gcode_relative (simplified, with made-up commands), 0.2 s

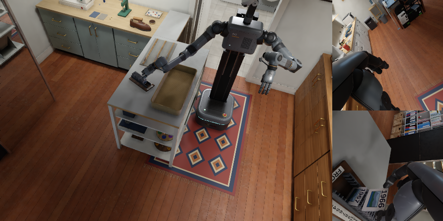R 509 -718 131, -33 -49 -81, 86 -51 -4, 29, tips 16 14 123, 26 77 125, 6 43 70, -13 41 63. L 571 208 379, 0 0 -100, -100 0 0, 96, tips 17 13 122, 29 -106 123, 6 -107 125, -18 -107 121. Base. Camera 1910 -187 1583, -59 -13 -79, -29 96 6

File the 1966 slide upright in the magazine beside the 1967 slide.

T1 G91 G1 X7.6 Y1.3 Z-7.6 A0.0 B0.0 C0.0 S14.6
